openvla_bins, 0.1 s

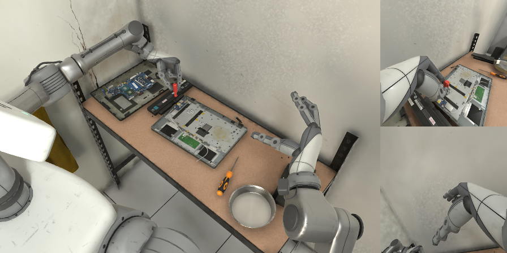R 192 -22 731, -50 -58 65, 75 -66 -2, 104, tips 9 -10 133, 25 112 135, 7 113 135, -11 113 131. L -57 -149 1206, 24 95 22, -96 27 -11, 1, tips 17 -38 134, 18 -63 137, 7 -48 69, -11 -36 71. Camera 951, -5 -64 -77

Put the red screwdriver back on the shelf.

128 128 128 128 128 128 255 128 128 128 128 128 128 128 128 128 128 128 128 128 128 128 128 128 128 0 128 128 128 128 128 128 128 128 128 128 128 128
